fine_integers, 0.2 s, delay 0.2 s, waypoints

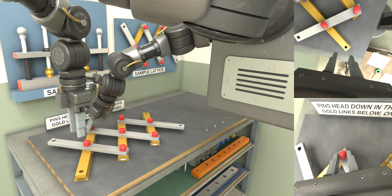R 652 102 67, 50 15 -85, 28 -96 0, 23. L 468 258 162, 0 0 -100, -100 6 0, 32. Camera -56 524 433, 66 -69 -30, -72 -70 1
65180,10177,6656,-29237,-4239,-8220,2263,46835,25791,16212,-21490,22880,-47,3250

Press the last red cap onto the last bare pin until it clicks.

65171,10191,6641,-29366,-4319,-7871,3454,47055,25862,16168,-21480,22868,-43,3250
